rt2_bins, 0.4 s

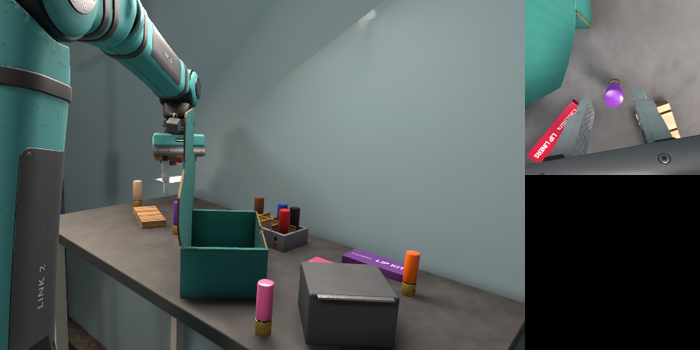R 555 338 106, -11 -17 -98, -84 54 0, 42. Base. Camera -28 -395 329, 75 63 -19, 65 -76 6

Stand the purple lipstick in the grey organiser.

0 128 128 104 128 128 128 157 128 128 128
